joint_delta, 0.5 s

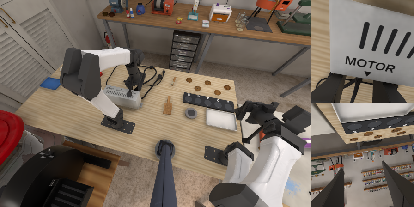R joints -31 -59 152 31 52 -24, 279 -326 128, 87 19 -45, -22 98 -2, 75. L joints 7 -6 124 57 90 11, 272 266 60, 9 -1 -100, -7 100 -2, 48. Camera -96 20 629, 49 15 -86, 30 -95 0

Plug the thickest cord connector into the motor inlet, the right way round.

L497400463534499495500
